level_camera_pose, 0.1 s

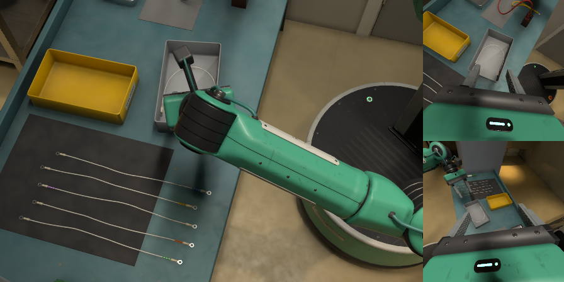R 2 594 766, -60 52 -61, -80 -32 51, 110. L -41 819 488, -11 75 66, 99 0 16, 60. Camera 975, -1 90 44, 100 1 0
R500649441440552439420468551110 L490705372489575566599500516060

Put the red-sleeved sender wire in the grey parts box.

R500649442440552439420468551110 L490703371489574566599501516060
